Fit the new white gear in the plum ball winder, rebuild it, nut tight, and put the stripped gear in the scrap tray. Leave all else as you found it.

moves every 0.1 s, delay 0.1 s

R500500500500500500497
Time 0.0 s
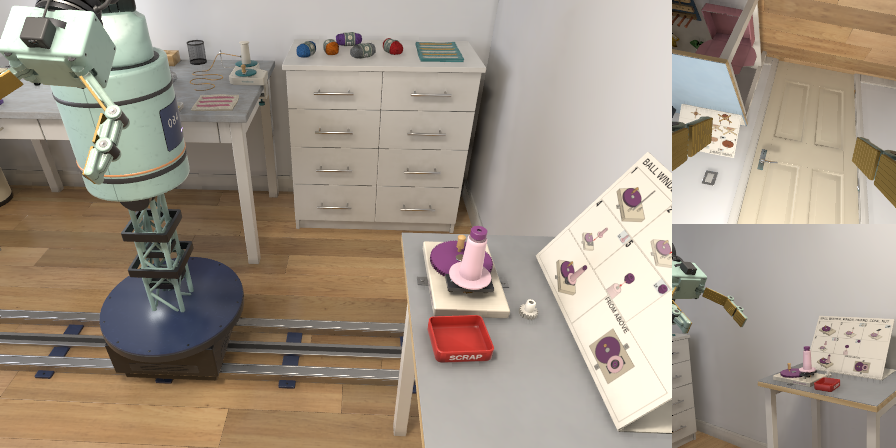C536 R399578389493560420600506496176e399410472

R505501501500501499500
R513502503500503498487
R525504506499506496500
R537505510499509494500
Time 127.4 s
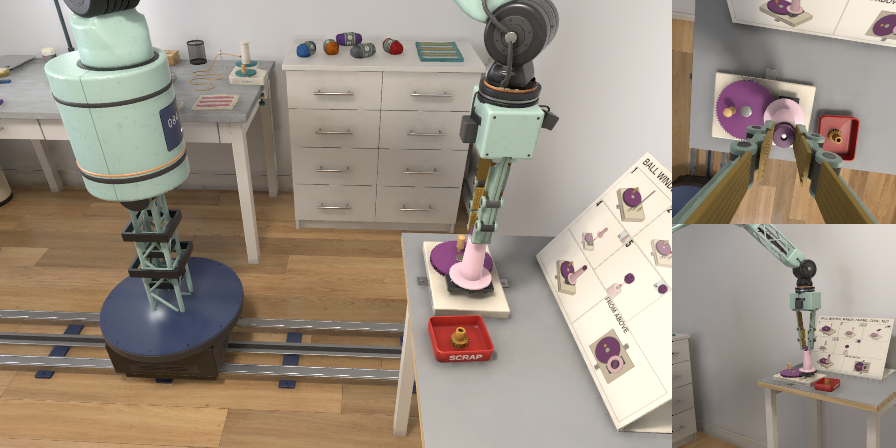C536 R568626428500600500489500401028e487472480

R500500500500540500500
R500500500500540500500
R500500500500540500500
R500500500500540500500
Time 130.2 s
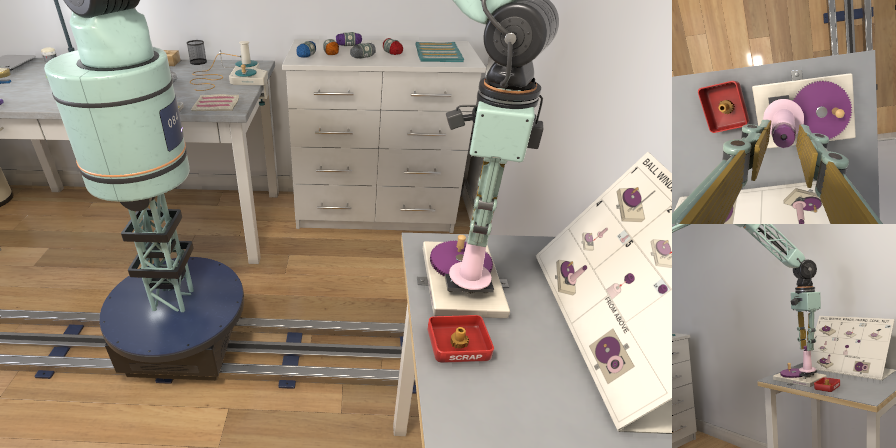C536 R568626428500600500530500595038e487472480

R500500500500483500500
R500500500500468500500
R500500500500461500500
R500500500500459500500
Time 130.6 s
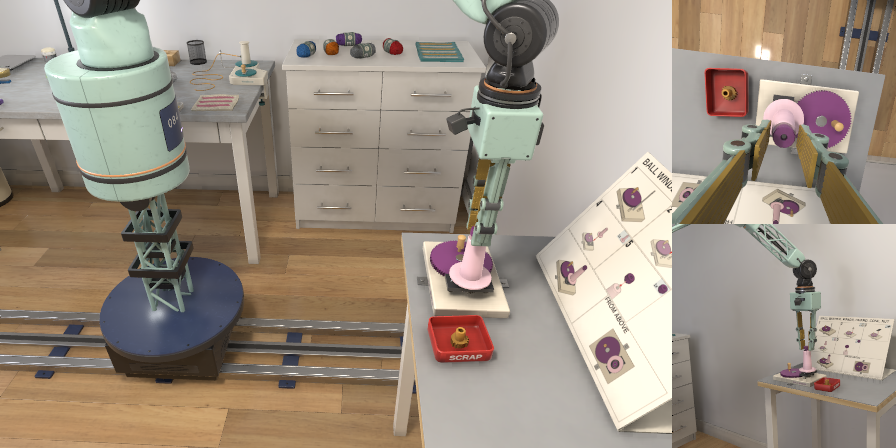C536 R568626428500600500498500600038e487472480

R500500500500460500500
R500500500500460500500
R500500500500460500500
R500500500500460500500
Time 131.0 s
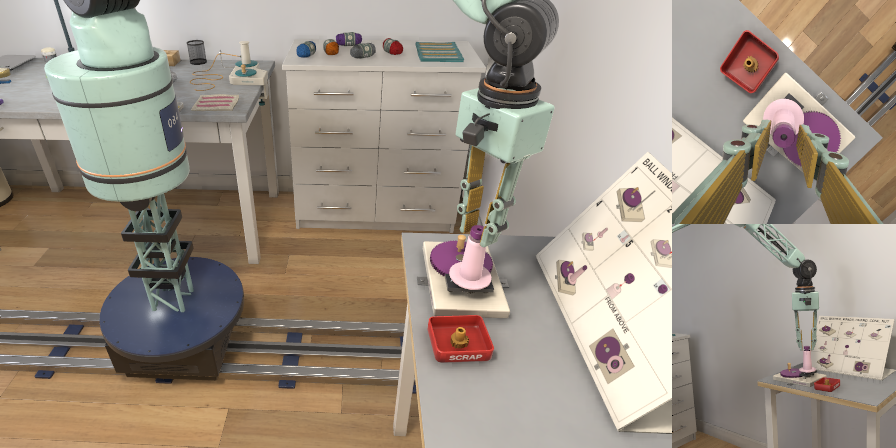C536 R568626428500600500435500576038e487472480

R500500500500460500500
R500500500500460500500
R500500500500460500500
R500500500500460500500
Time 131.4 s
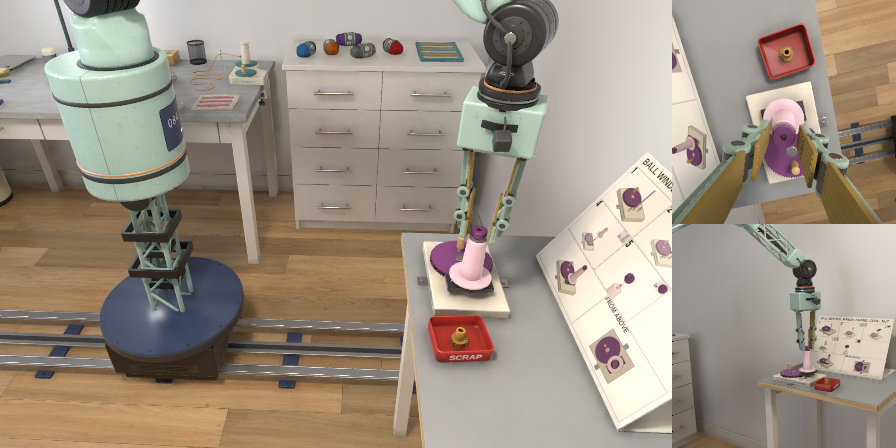C536 R568626428500600500405500532038e487472480

R500500500500460500500
R500500500500460500500
R500500500500460500500
R500500500500460500500
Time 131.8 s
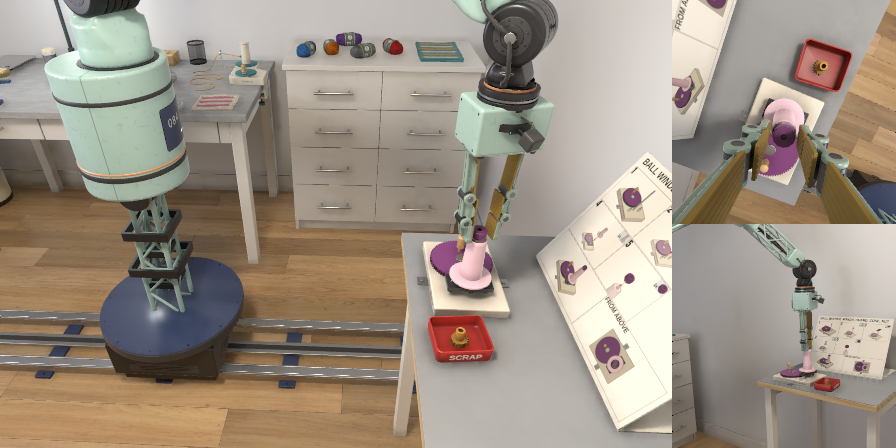C536 R568626428500600500406500465038e487472480

R500500500500460500500
R500500500500460500500
R500500500500461500500
R500500500500460500500
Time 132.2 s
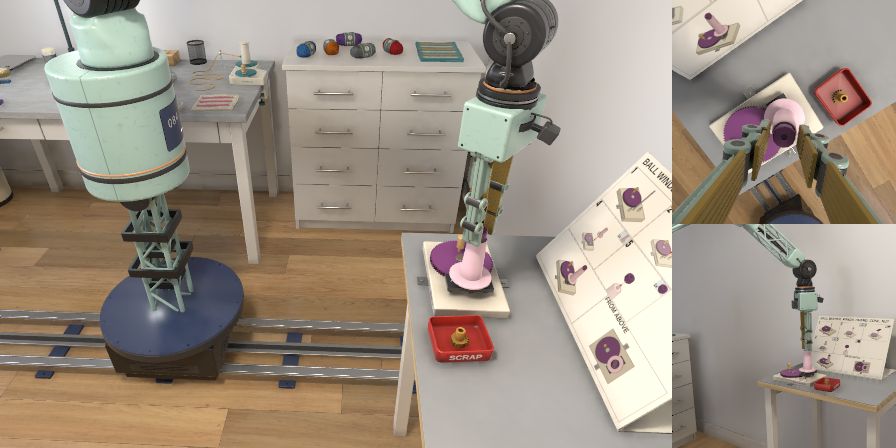C536 R568626428500600500443500418038e487472480

R500500500500460500500
R500500499500460500500
R500500499500460500500
R500500500500460500500
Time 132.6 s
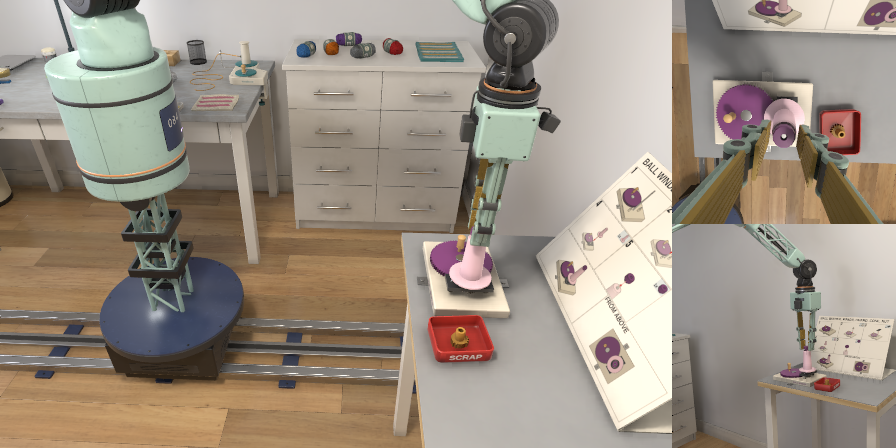C536 R568626428500600500501500400038e487472479

R500500501500460500500
R500500500500460500500
R500500500500461500500
R500500500500461500500
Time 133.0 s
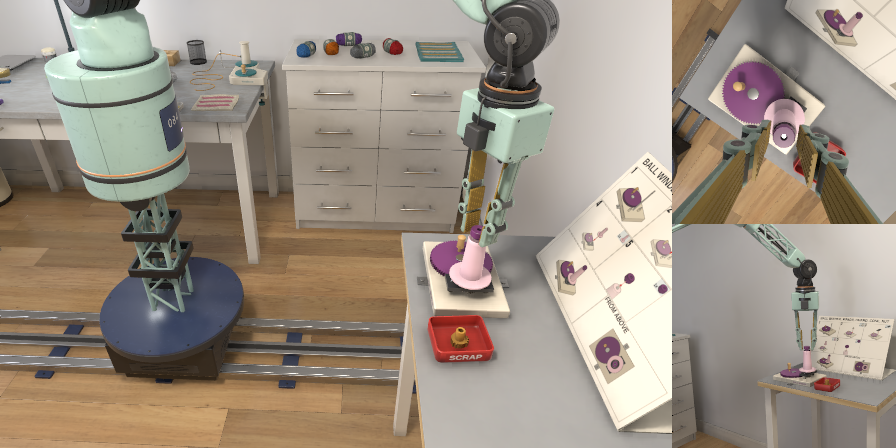C536 R568626428500600500558500418038e487473479

R500500500500460500500
R500500500500460500500
R500500500500460500500
R500500500500460499500
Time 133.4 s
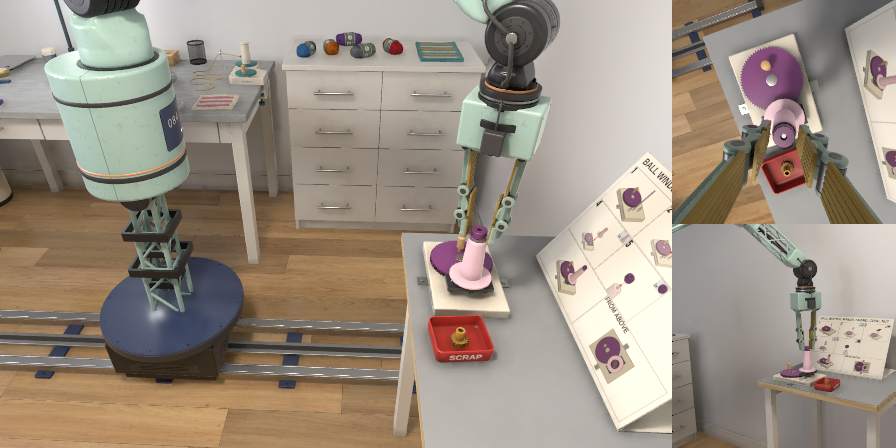C536 R568626428500600500591501459038e487473479

R500500500500460499500
R500500500500460500500
R500500500500460500500
R500500500500460500500
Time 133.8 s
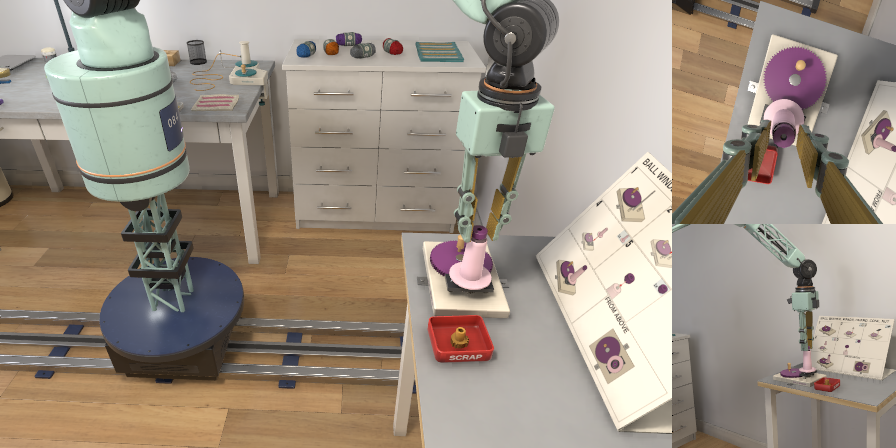C536 R568626428500600500598500519038e487472479

R500500500500460500500
R500500500500465500500
R500500500500481500500
hold
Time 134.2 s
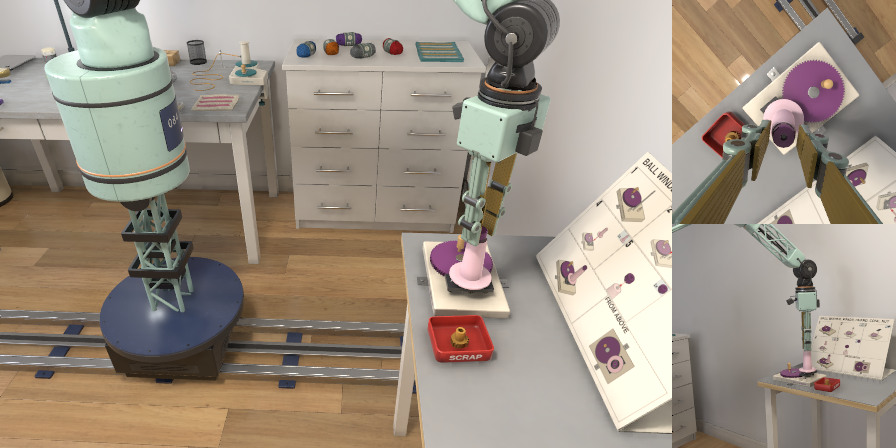C536 R568626428500600500574500568038e487473479

R500500500500500500500
R500501500500500500462
hold
hold
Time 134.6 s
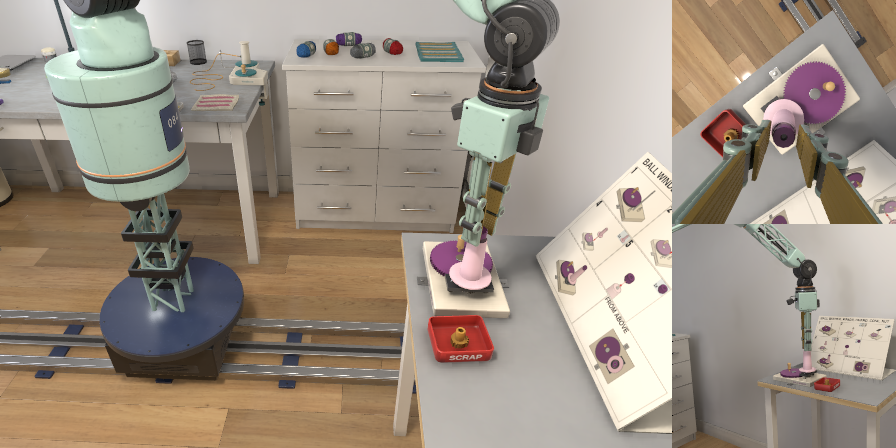C536 R568626428500600500573500568033e487473479

hold
hold
hold
R500500500500505500500
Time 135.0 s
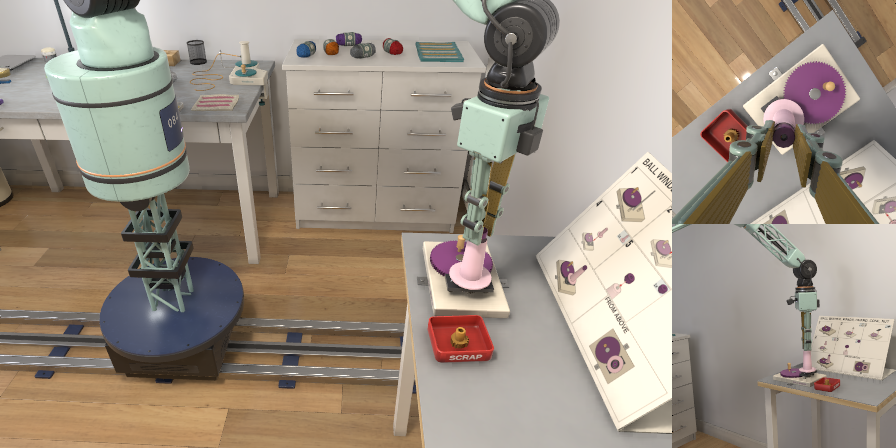C536 R568626428500600500574500568028e487473479

R500500500500520500500
R500500500500534500500
R500500500500540500500
R500500500500540500500
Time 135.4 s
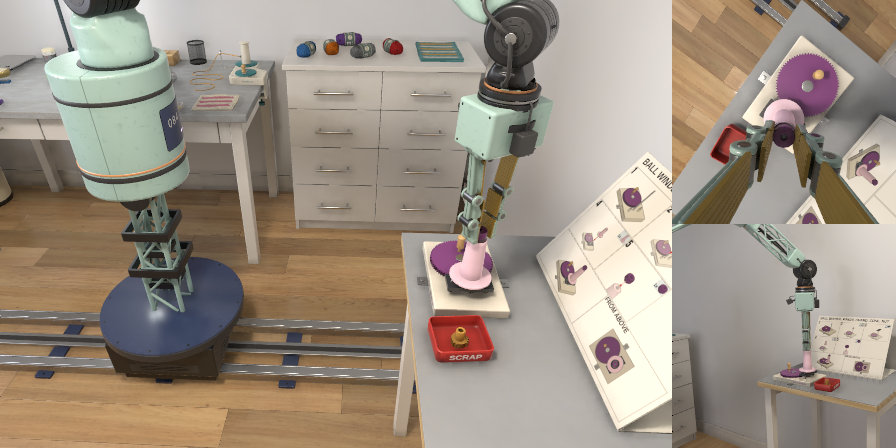C536 R568626428500600500595500531028e487473479

R500500500500540500500
R500500500500540500500
R500500500500540500500
R500500500500540500500
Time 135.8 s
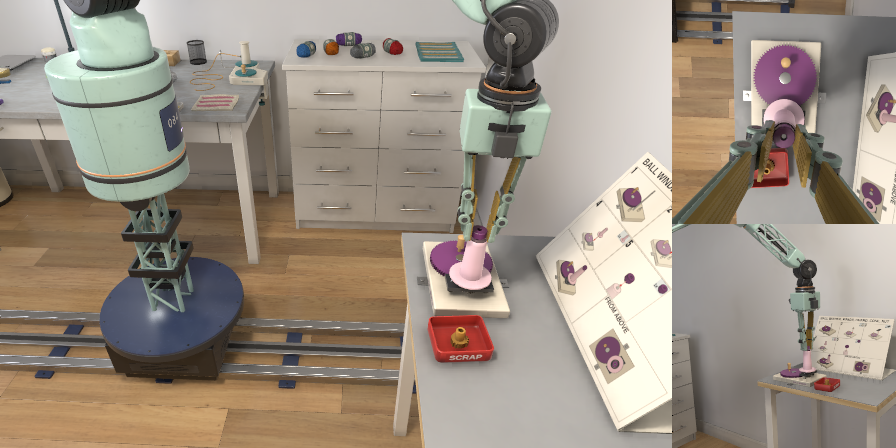C536 R568626428500600500598500478028e487472479

R500500500500540500500
R500500500500540500500
R500500500500540500500
R500500500500540500500
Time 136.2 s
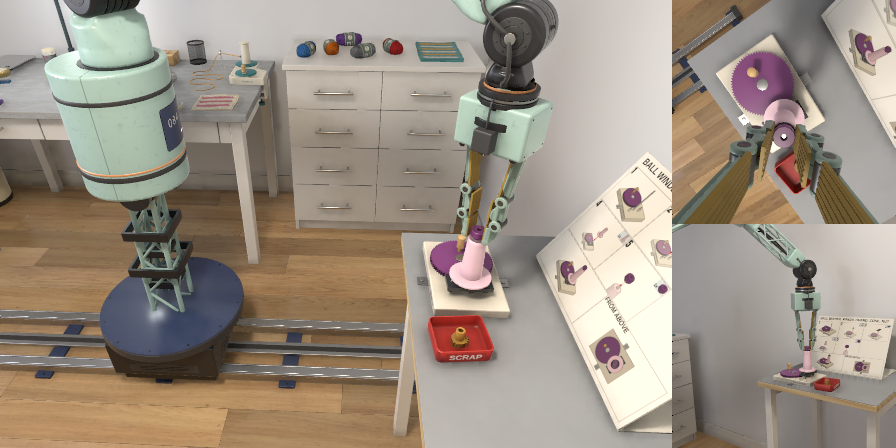C536 R568626428500600500562500421028e487472479

R500500500500540500500
R500500500500540500500
R500500500500540500500
R500500500500540500500
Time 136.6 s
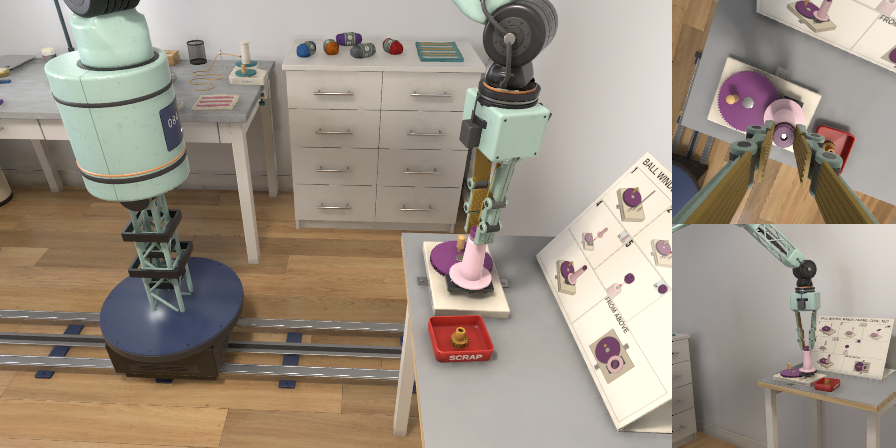C536 R568626428500600500513500401028e487472480

R500500500500540500500
R500500500500540500500
R500500500500540500500
R500500500500540500500
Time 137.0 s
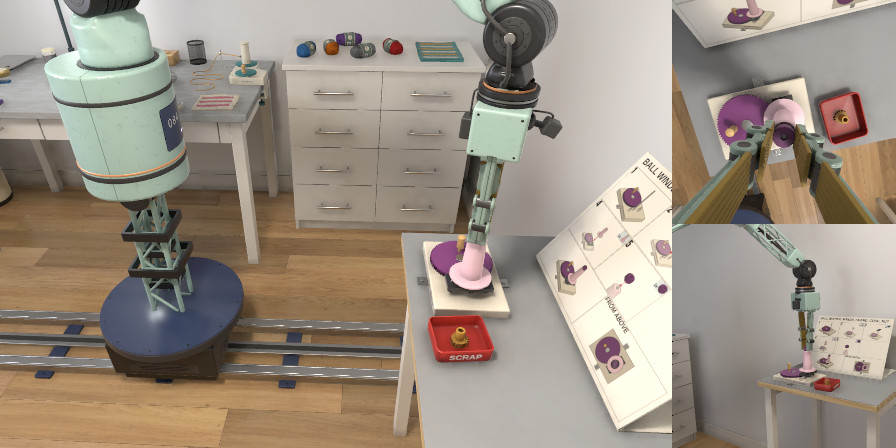C536 R568626428500600500447500415028e487472480

R500500500500540500500
R500500500500540500500
R500500500500540500500
R500500500500540500500
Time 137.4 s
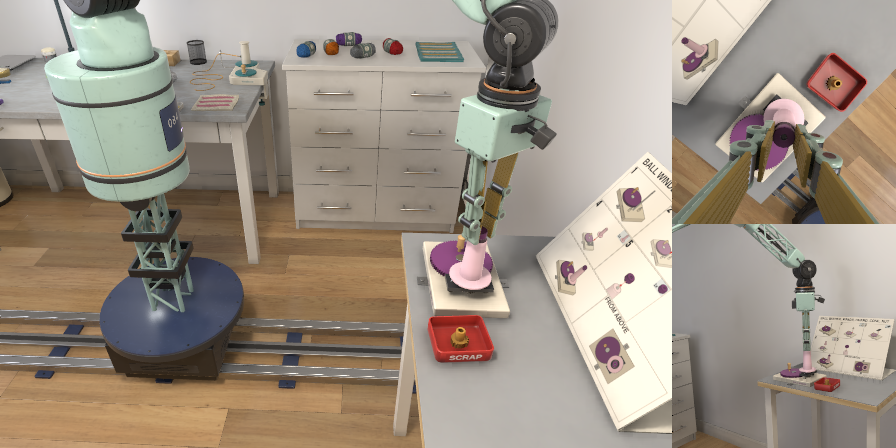C536 R568626428500600500408500460028e487472480

R500500500500540500500
R500500500500540500500
R500500500500540500500
R500500500500540500500
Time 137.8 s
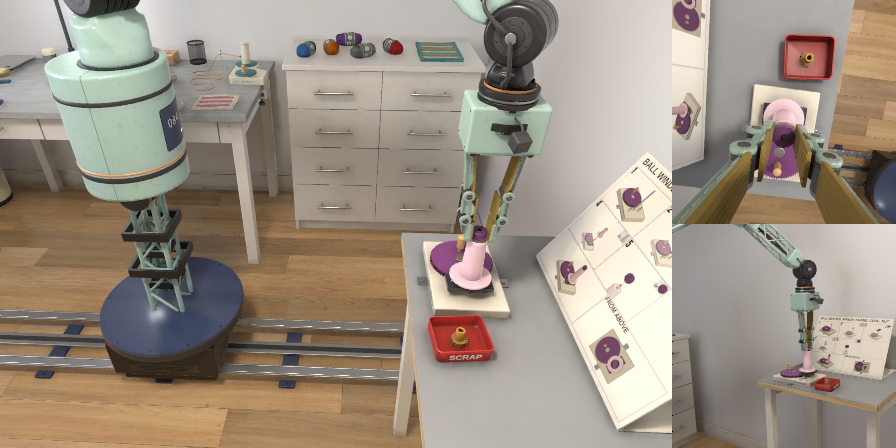C536 R568626428500600500402500520028e488472480

R500500500500540500500
R500500500500540500500
R500500500500540500500
R500500500500540500500
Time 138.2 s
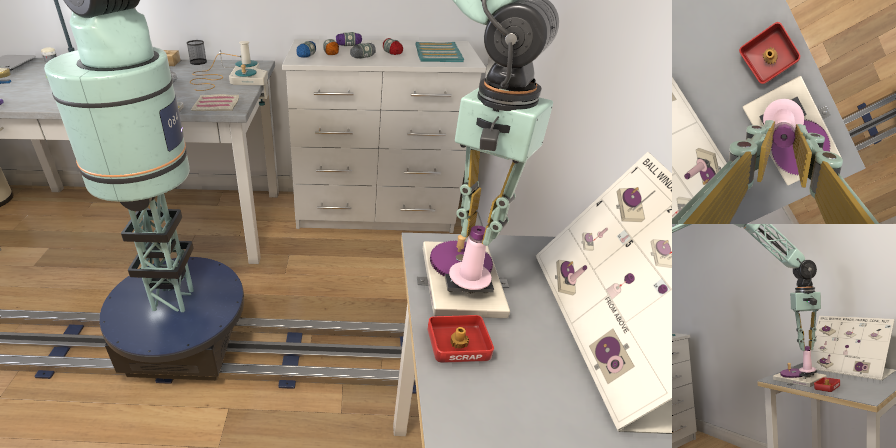C536 R568626428500600500431500573028e488473480

R500500500500540499500
R500500500500540499500
R500500500500540500500
R500500500500540500500
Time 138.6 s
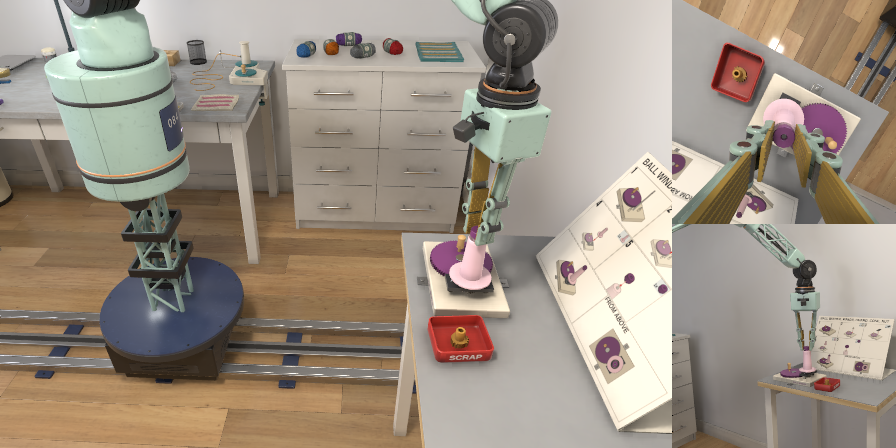C536 R568626428500600500478500598028e487472479

R500500500500540500500
R500500500500532500500
R500500500500516500500
hold
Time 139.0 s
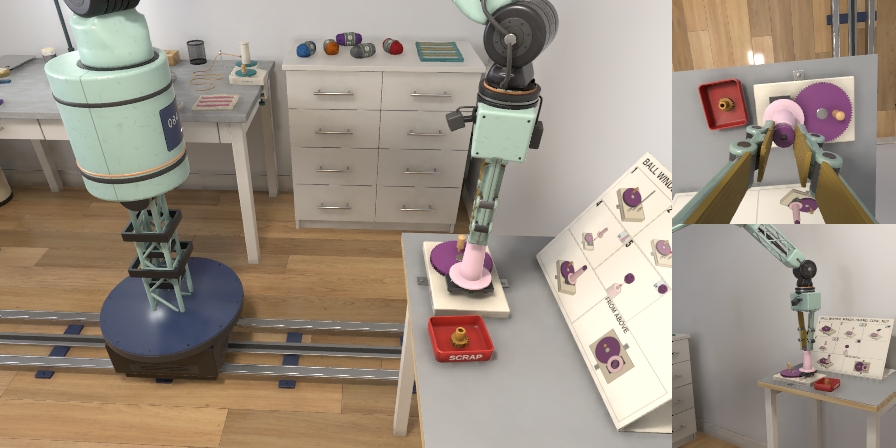C536 R568626428500600500529500596028e487473479

hold
R500500500500500500510
hold
hold
hold
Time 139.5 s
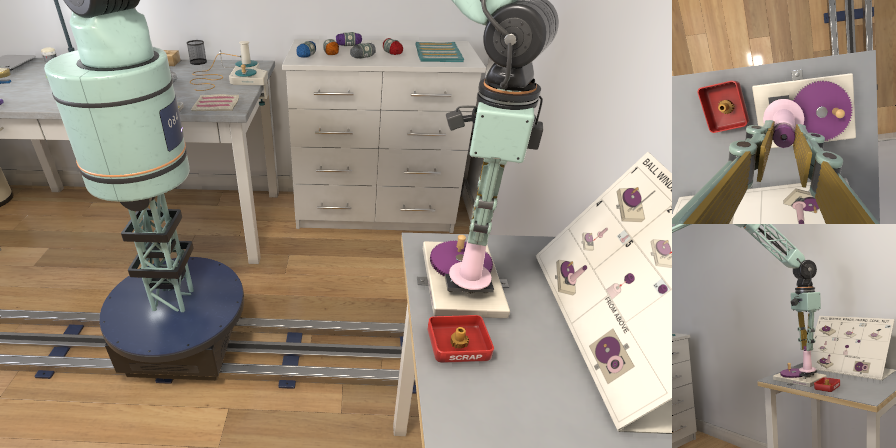C536 R568626428500600500530500595038e487473479

R500500500500498500500
R500500500500485500500
R500500500500469500500
R500500500500461500500
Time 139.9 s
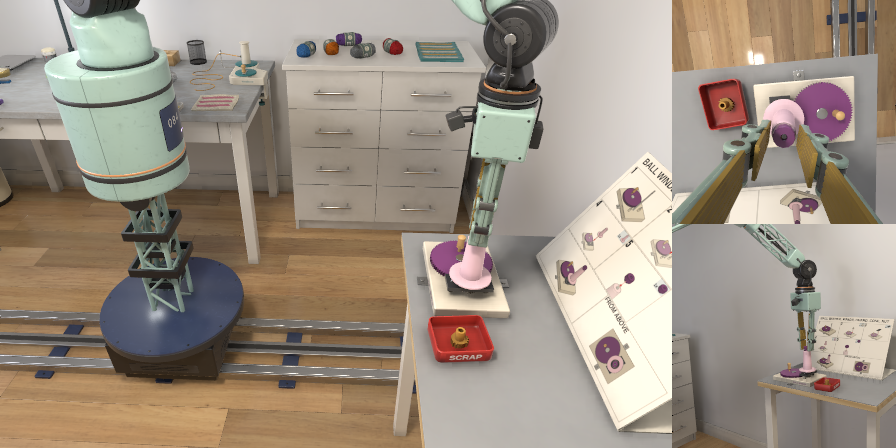C536 R568626428500600500521500598038e487473480

R500500500500460500500
R500500500500461500500
R500500500500461500500
R500500500500460500500
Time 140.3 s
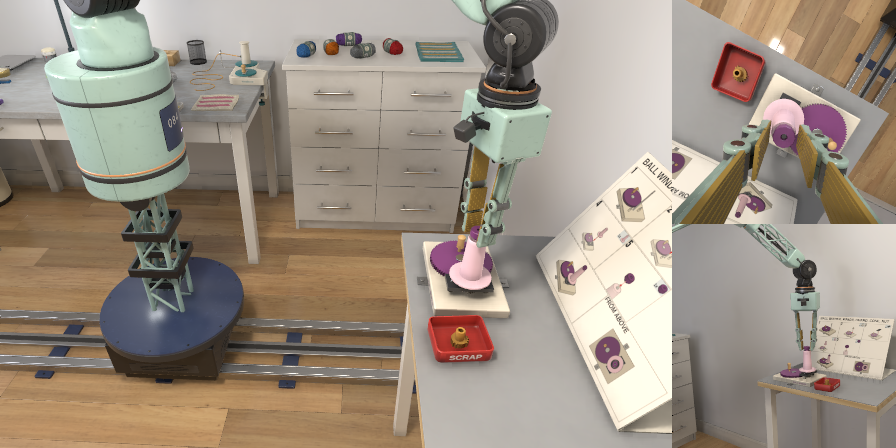C536 R568626428500600500456500590038e487472480

R500500500500460500500
R500500500500461500500
R500500500500461500500
R500500500500460500500
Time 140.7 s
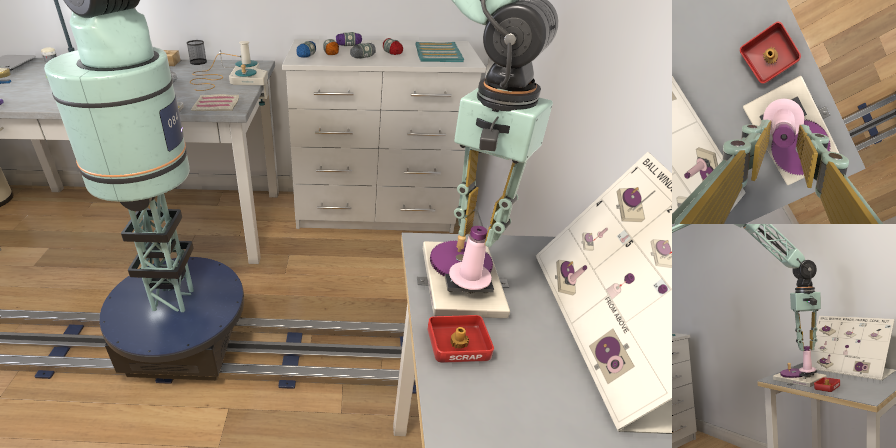C536 R568626428500600500413500549038e487472480

R500500500500460500500
R500500500500461500500
R500500500500461500500
R500500500500461500500
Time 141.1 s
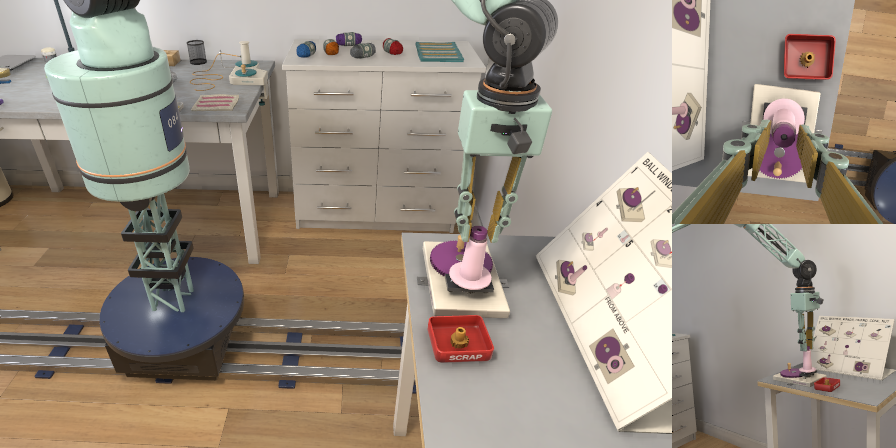C536 R568626428500600500400500498038e487472480

R500500500500461500500
R500500500500460500500
R500500500500460500500
R500500500500461500500
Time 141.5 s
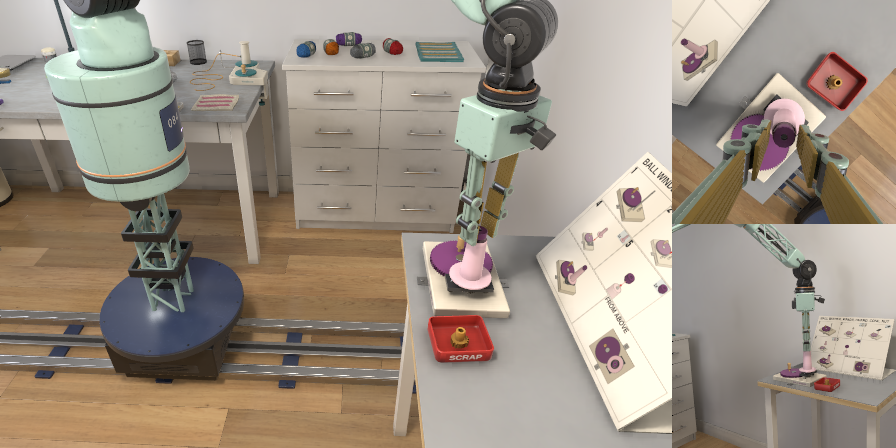C536 R568626428500600500419500442038e487472479

R500500500500461500500
R500500500500460500500
R500500499500460500500
R500500499500461500500
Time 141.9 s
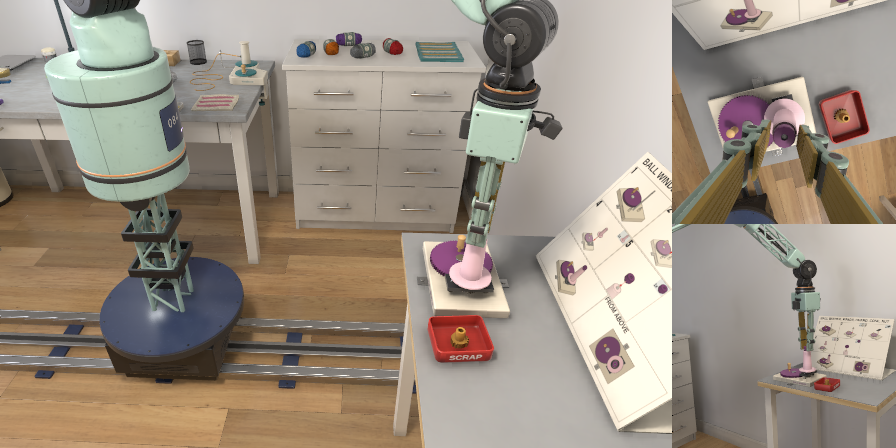C536 R568626428500600500474500404038e487473479

R500500500500461500500
R500500501499471500500
R500500500499487500500
hold
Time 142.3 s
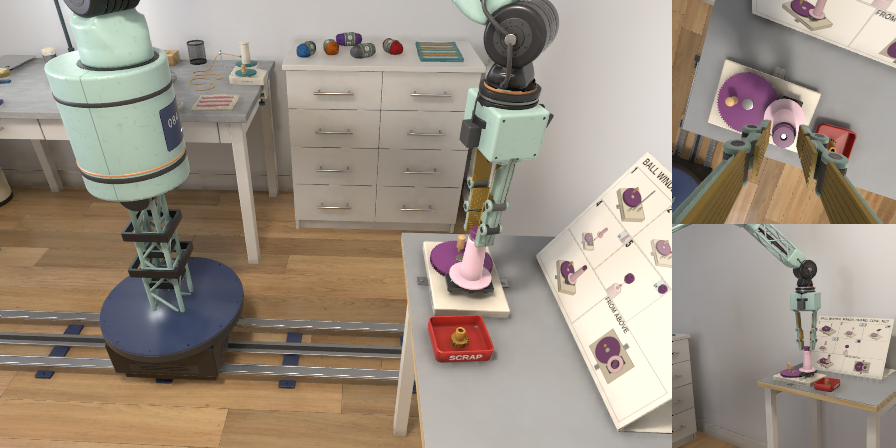C536 R568626428500600500522500402038e487472480

R500500500500500500462
hold
hold
hold
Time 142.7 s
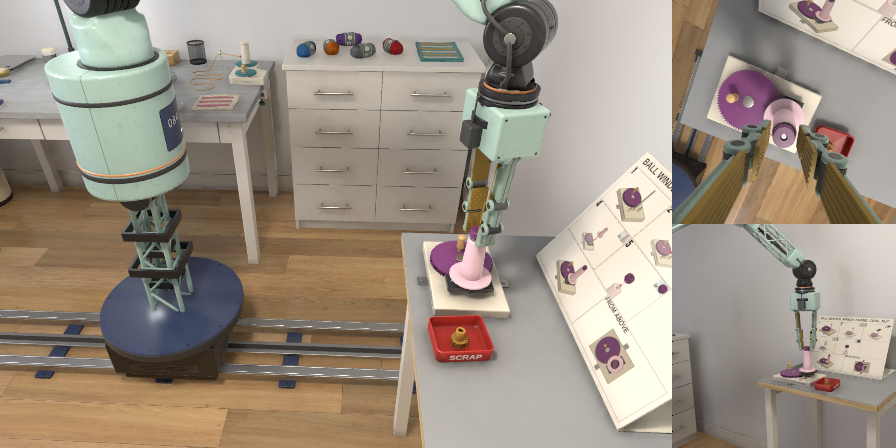C536 R568626428500600500523500403037e487472480

hold
hold
hold
R500500500500511500500
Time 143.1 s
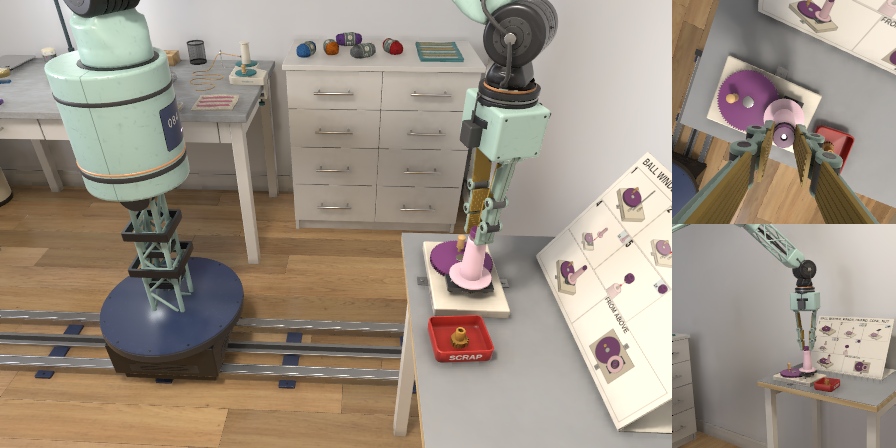C536 R568626428500600500522500403028e487472480

R500500500500527500500
R500500500501537500500
R500500500501540500500
R500500500500540500500
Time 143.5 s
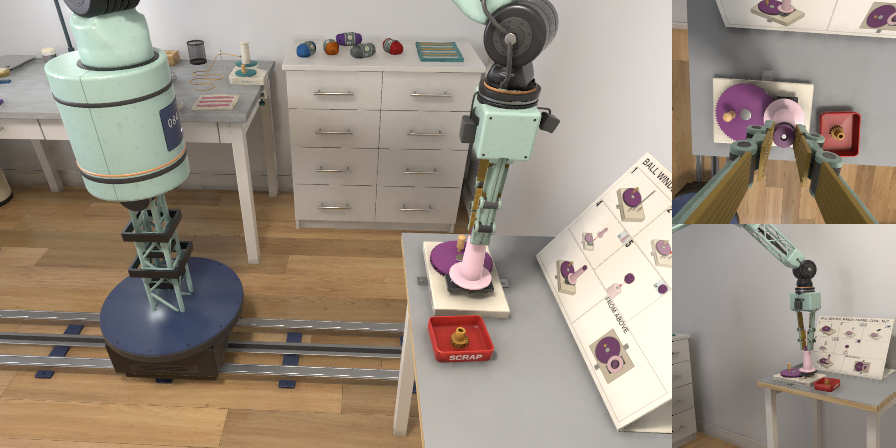C536 R568626428500600500481500402028e488472480

R500500500500539500500
R500500500500540500500
R500500500500540500500
R500500500500539500500
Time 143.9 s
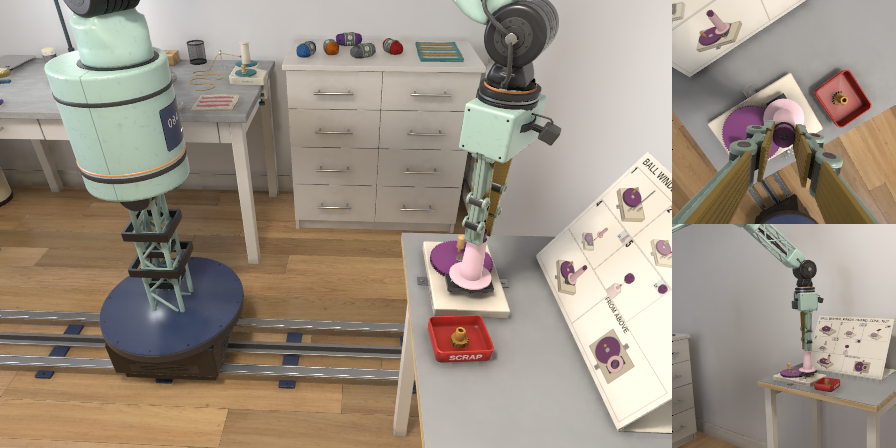C536 R568626428500600500423500436028e488473480

R500500500500539500500
R500500500500540499500
R500500500500540499500
R500500500500540500500
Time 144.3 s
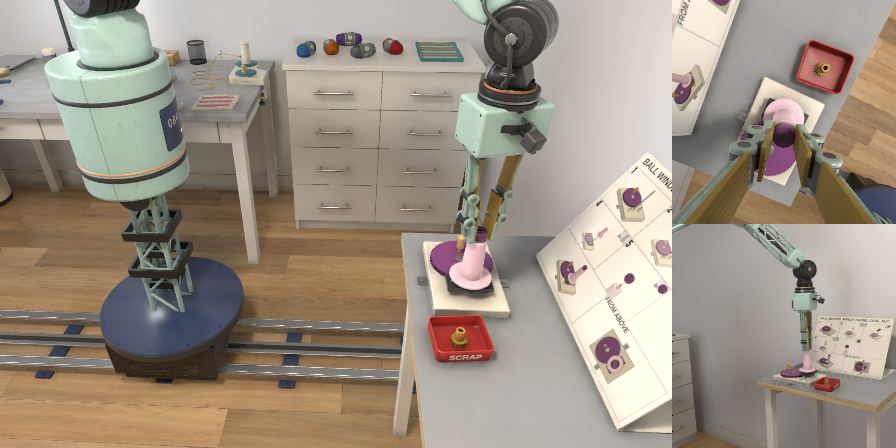C536 R568626428500600500401500483028e488473480

R500500500501539500500
R500500500500539499500
R500500500500540500500
R500500500500540500500
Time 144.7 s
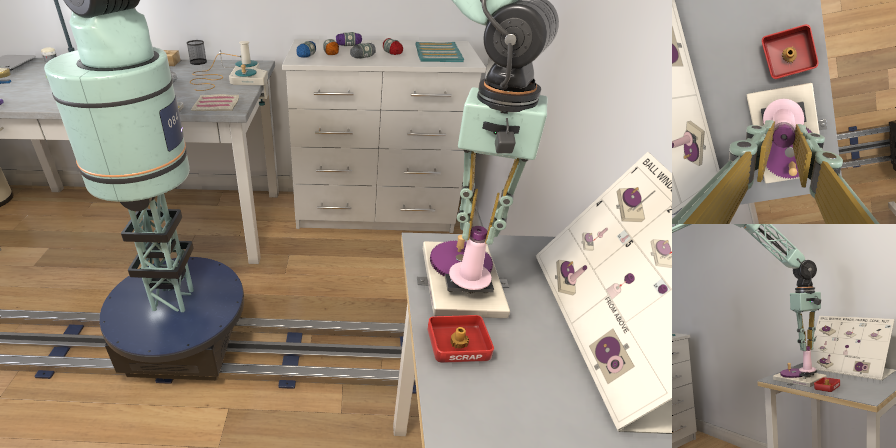C536 R568626428500600500409500541028e488473480

R500500500500540499500
R500500500500541499500
R500500500500533500500
R500499500501518500500
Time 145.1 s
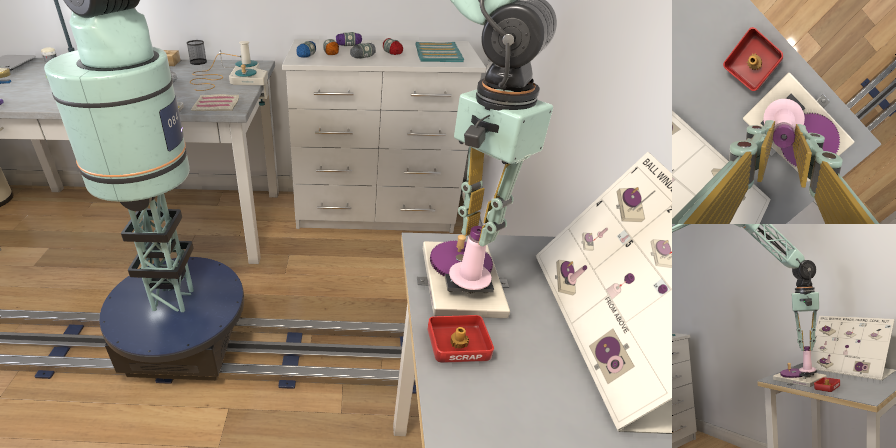C536 R568626428500600500451500587028e487472480

R501499500500506500500
hold
hold
R500499500500515500500
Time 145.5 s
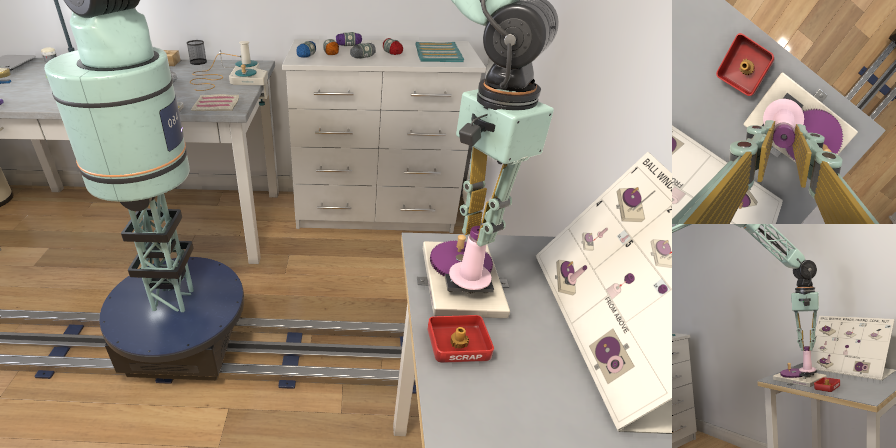C536 R568626428500600500454500589027e487473479

R500499500500526500500
R500499500500520500500
hold
hold
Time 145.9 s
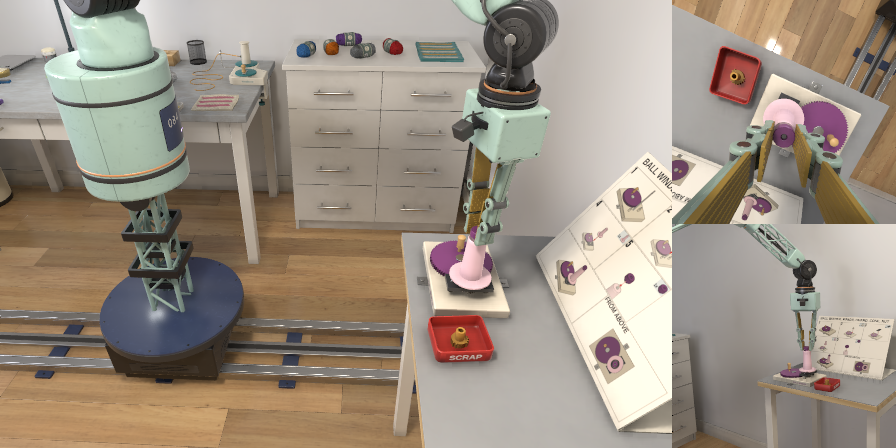C536 R568626428500600500477500597028e488473479

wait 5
R500499500500501500516
hold
hold
hold
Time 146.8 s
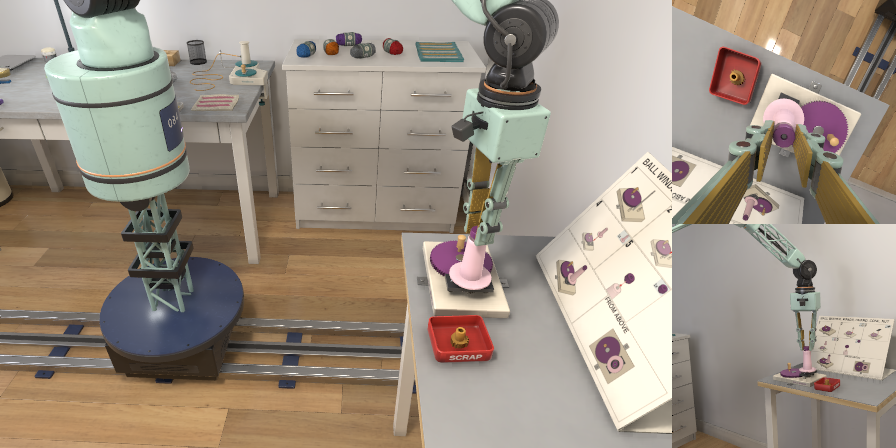C536 R568626428500600500477500597041e487473479

R500500500500501500500
hold
R500496500
R500488500
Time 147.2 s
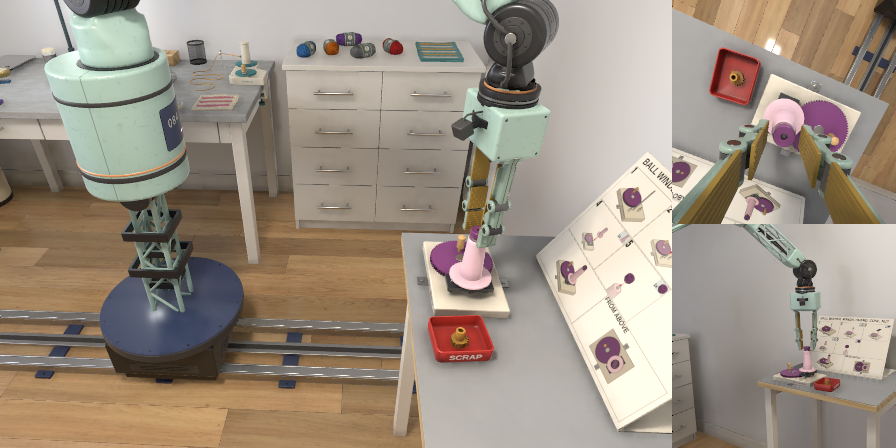C536 R568625428500600500478500598044e487472480

R498475501500500500505
R494461503
R488455507500500500518
R481456512
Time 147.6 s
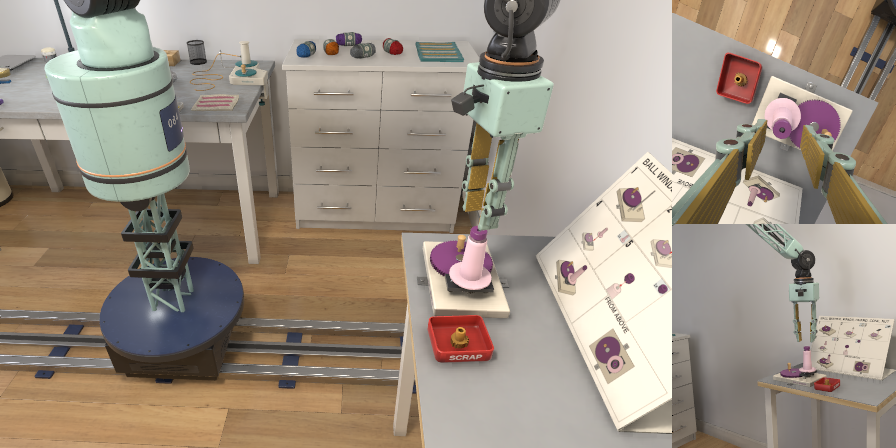C536 R566611430501600499478501598058e482461483

R480465513501500501512
R484476510
R490489506
R496497503
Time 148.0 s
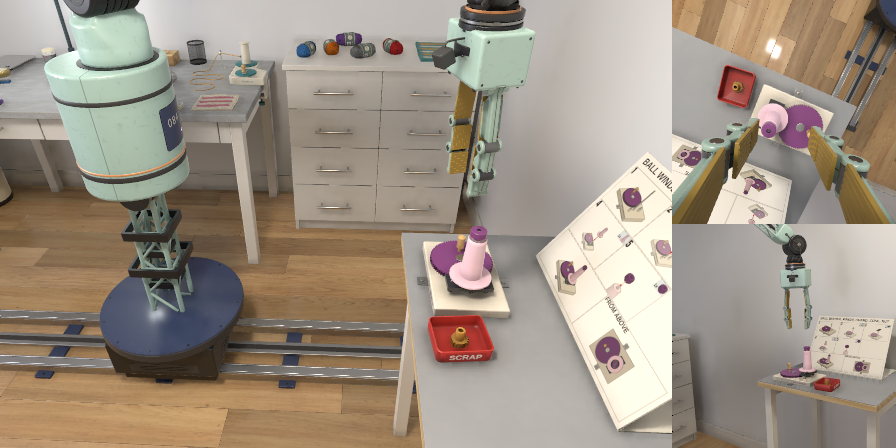C536 R559600434501600499478501598070e475449487

hold
hold
hold
hold
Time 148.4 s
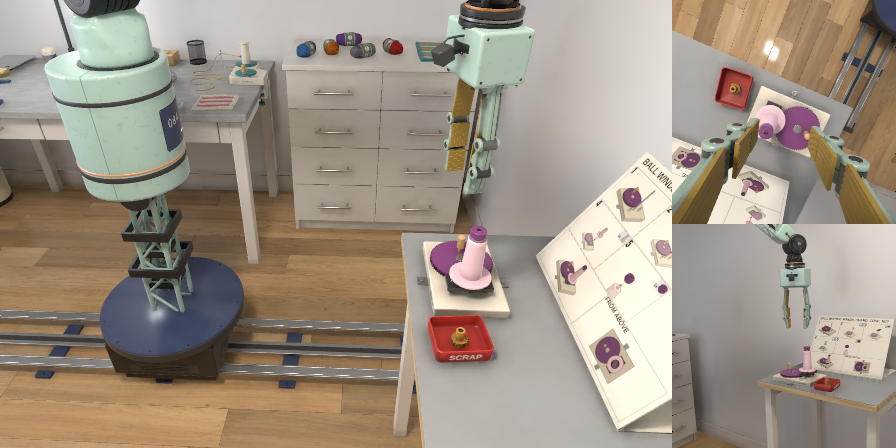C536 R559600434500600500478500598070e476449487

hold
R500501499
hold
hold
hold
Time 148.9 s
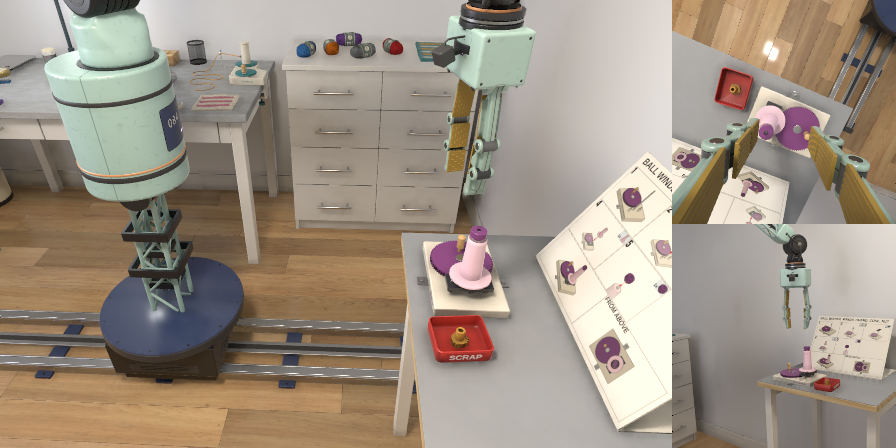C536 R559600434500600500478500598070e476450487

hold
hold
hold
hold
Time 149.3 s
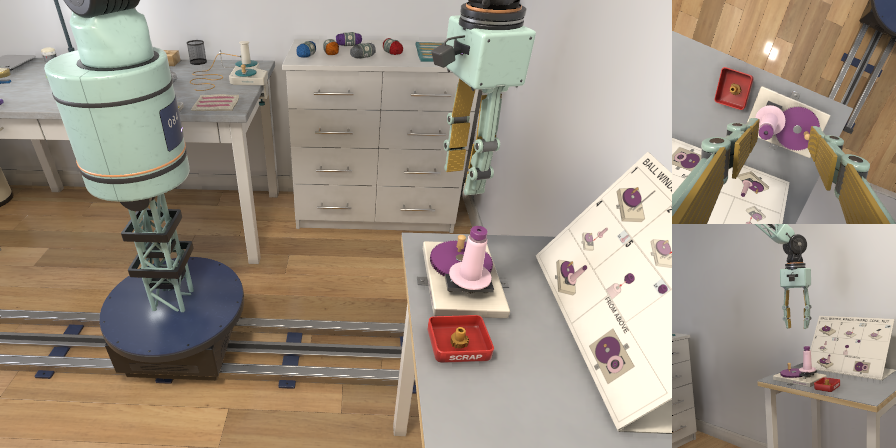C536 R559600434500600500478500598070e476450487

hold
hold
